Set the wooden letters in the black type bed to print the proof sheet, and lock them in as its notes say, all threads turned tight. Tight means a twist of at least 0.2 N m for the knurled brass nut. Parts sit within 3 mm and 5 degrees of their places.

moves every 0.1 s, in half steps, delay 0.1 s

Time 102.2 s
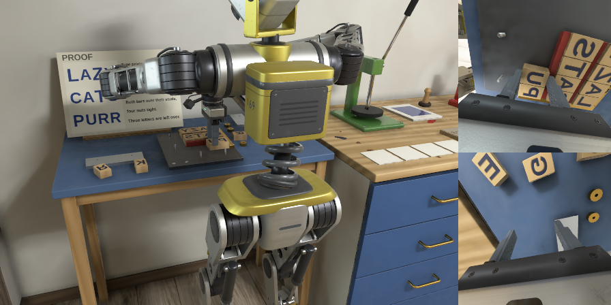C523 R538605592500600500403500477074e602533564 L488613531500600500470500595049e419560510

L499500501
L499498501
L499488499500502500500
L501478501500506500500
L508468509500522500500
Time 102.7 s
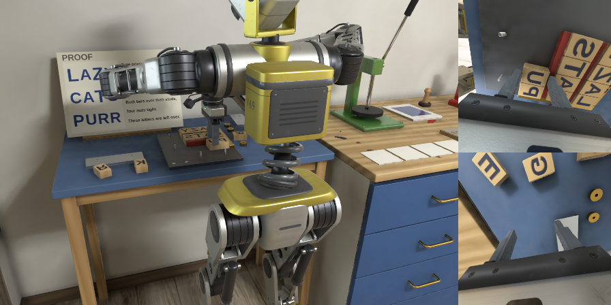C523 R538605592500600500403500477074e602533564 L488612531500600500470500595053e419559511

L518466519500544500500
L531478534500568500500
L540494547500586500500
L546504553500594500500
L548506556501594499500
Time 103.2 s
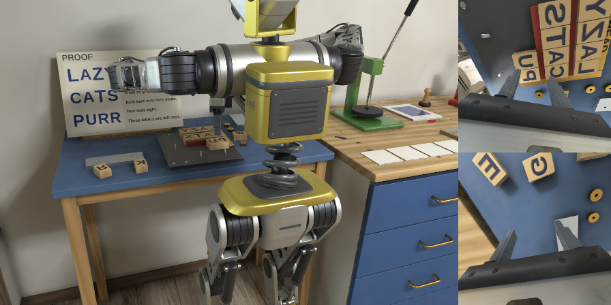C523 R538605592500600500403500477074e602533564 L495606539500600499525501597053e428555520

L550506557501594499500
L550508557503594500500
L547510554503594500500e557484532
L542508549500590500500e551486526
L530504535500572500500
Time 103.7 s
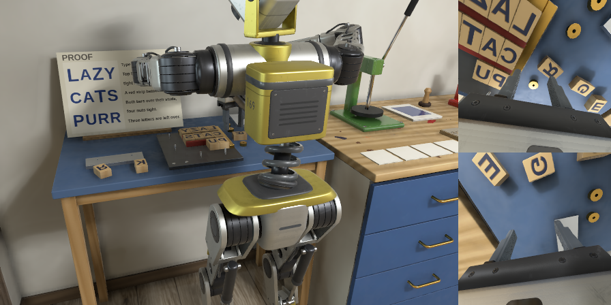C523 R538605592500600500403500477074e602532564 L508608554500600500590500543053e443552529

L519504521501548499500
L508502509501524499500
L503500503
hold
hold
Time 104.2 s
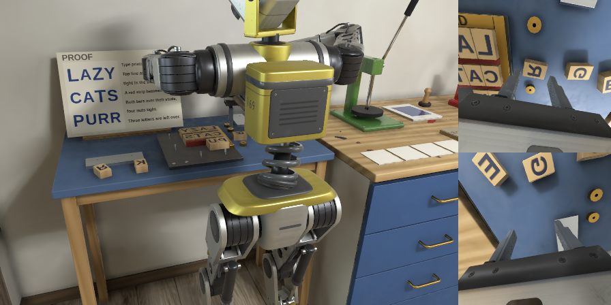C523 R538605592500600500403500477074e602533564 L512609558500600500599500514053e446552530

L500504500500498500513
L500512500
L500524500
L500532500
L500528500
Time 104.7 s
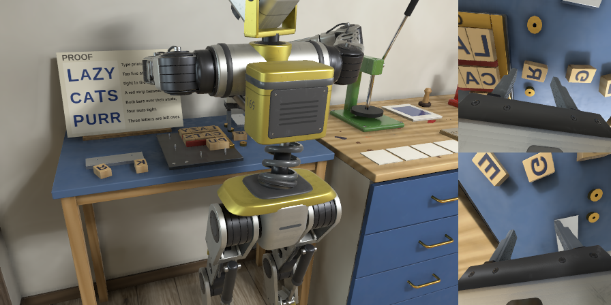C523 R538605592500600500403500477074e602533564 L512614558500600499599500515066e446554530

L500520500
L499510499
hold
hold
hold
L501500501500500500477
